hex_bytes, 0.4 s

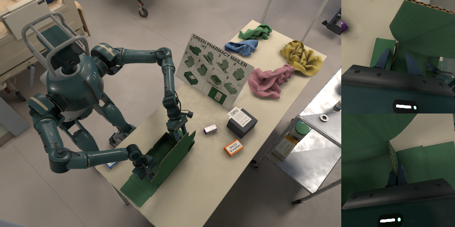R -87 1229 381, 39 87 -30, -62 0 -78, 2. L 62 1145 562, 29 78 -55, -60 -30 -74, 46. Base. Camera 1248, 0 85 53, 100 0 0

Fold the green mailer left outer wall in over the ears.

800800800800800800FFF89457B6BD5558076217D6800800800
